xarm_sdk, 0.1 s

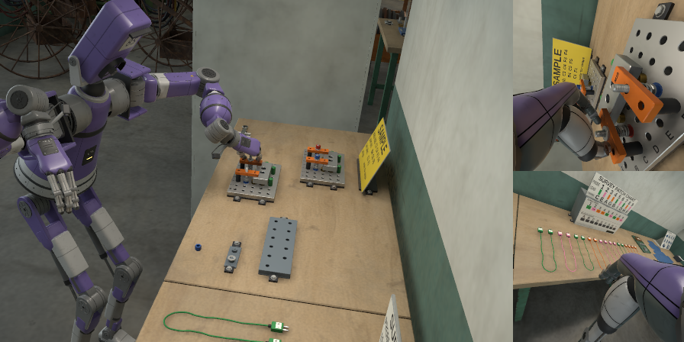R 375 -406 318, 0 0 -100, 92 -38 0, 96, tips 15 -12 123, 21 106 124, 4 106 125, -13 107 122. L 439 420 82, -21 65 -73, -94 -34 -3, 20, tips 15 -23 124, 15 -71 126, 6 -44 71, -10 -40 65. Base. Camera 1193 -1091 954, -38 79 -48, 88 47 7
right.set_servo_cartesian([375.0, -406.3, 318.3, 180.0, -0.2, 67.5])
right.set_gripper_position(850)
right.move_thumb(15.0, -12.1, 123.1)
right.move_index(21.1, 105.7, 124.2)
right.move_middle(4.0, 106.3, 125.3)
right.move_ring(-12.5, 106.7, 121.6)
left.set_servo_cartesian([439.1, 420.1, 81.7, -178.0, 43.0, -69.0])
left.set_gripper_position(173)
left.move_thumb(15.0, -23.0, 124.1)
left.move_index(15.3, -70.8, 125.9)
left.move_middle(6.3, -44.3, 70.5)
left.move_ring(-9.9, -40.1, 64.9)
base.move(0.0, 0.0, 0.0)

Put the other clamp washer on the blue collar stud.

right.move_thumb(14.9, -12.0, 123.1)
left.set_servo_cartesian([439.8, 418.6, 101.5, -177.9, 42.3, -69.0])
left.set_gripper_position(171)
left.move_thumb(15.2, -23.2, 124.1)
left.move_index(15.3, -70.5, 125.0)
left.move_middle(6.2, -44.3, 71.8)
left.move_ring(-9.9, -40.2, 65.5)
base.move(0.0, 0.1, 0.0)
